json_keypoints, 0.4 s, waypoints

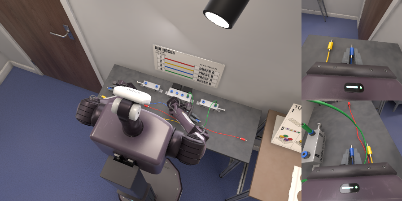R 436 -193 21, -1 -78 -62, -100 5 -4, 13. L 446 435 20, 3 82 -58, 100 -1 4, 12. Base. Camera -203 -240 1642, 37 21 -90, 38 -92 -6
{"right": {"points": [437.8, -99.4, 95.3, 452.4, -194.0, 21.2, 419.9, -192.4, 19.8]}, "left": {"points": [442.4, 337.5, 89.0, 462.3, 435.2, 20.3, 430.1, 435.5, 19.0]}, "base": [0.0, 0.0, 0.000]}

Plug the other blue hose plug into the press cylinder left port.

{"right": {"points": [413.7, -97.2, 148.5, 453.4, -171.1, 62.1, 434.1, -170.6, 55.2]}, "left": {"points": [411.0, 318.0, 130.1, 461.1, 402.5, 60.4, 442.4, 404.4, 52.4]}, "base": [0.1, 0.0, 0.000]}
